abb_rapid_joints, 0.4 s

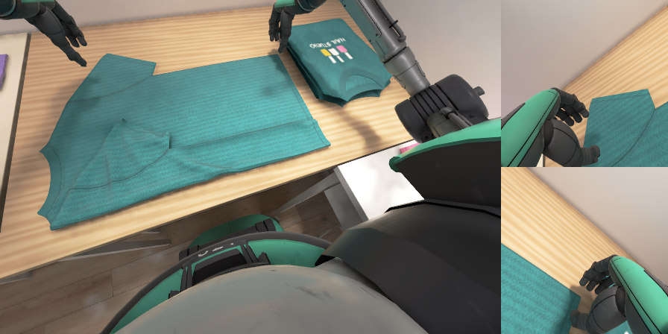R joints 60 51 -35 93 49 -73 25, 639 -311 62, 2 0 -100, 100 1 2, 40, tips 15 20 124, 21 75 125, 4 74 125, -13 75 121, -27 77 109. L joints 85 48 -66 97 49 -72 47, 649 196 106, 9 0 -100, -100 0 -9, 46, tips 15 -16 124, 21 -78 125, 4 -77 125, -12 -78 122, -27 -80 109. Torso joints 172. Base. Head -20 56. Camera 154 -24 388, 33 -19 -92, -33 -94 7
T_ROB_R: MoveAbsJ [59.7,51.0,-35.5,92.7,48.7,-73.1,24.5], vmax, fine, tool0;
T_ROB_R: g_MoveTo 39.9;
T_ROB_R: Set_thumb [15.3,19.7,124.0];
T_ROB_R: Set_index [21.0,74.8,125.1];
T_ROB_R: Set_middle [4.2,74.4,125.1];
T_ROB_R: Set_ring [-12.6,74.9,121.3];
T_ROB_R: Set_little [-27.1,77.1,109.4];
T_ROB_L: MoveAbsJ [85.0,48.1,-65.9,97.2,49.2,-72.1,47.3], vmax, fine, tool0;
T_ROB_L: g_MoveTo 45.9;
T_ROB_L: Set_thumb [15.1,-16.5,124.3];
T_ROB_L: Set_index [21.0,-77.5,125.4];
T_ROB_L: Set_middle [4.0,-77.1,125.2];
T_ROB_L: Set_ring [-12.1,-78.2,121.8];
T_ROB_L: Set_little [-27.3,-80.1,109.1];
Set_torso [171.7];
Set_base [0.0,0.0,0.0];
Set_head [-20.0,56.0];

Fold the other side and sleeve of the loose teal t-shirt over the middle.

T_ROB_R: MoveAbsJ [58.7,51.2,-35.5,92.7,48.9,-72.5,24.5], vmax, fine, tool0;
T_ROB_R: g_MoveTo 40.0;
T_ROB_R: Set_thumb [15.4,19.4,124.0];
T_ROB_R: Set_middle [4.2,74.1,124.9];
T_ROB_R: Set_ring [-12.6,74.7,121.3];
T_ROB_R: Set_little [-27.1,76.9,109.4];
T_ROB_L: MoveAbsJ [85.3,42.7,-66.5,87.4,48.6,-69.5,43.7], vmax, fine, tool0;
T_ROB_L: g_MoveTo 46.1;
T_ROB_L: Set_thumb [15.3,-16.3,124.3];
T_ROB_L: Set_index [21.0,-77.8,125.4];
T_ROB_L: Set_middle [4.0,-77.3,125.7];
T_ROB_L: Set_ring [-12.2,-78.0,121.8];
T_ROB_L: Set_little [-27.1,-79.7,109.0];
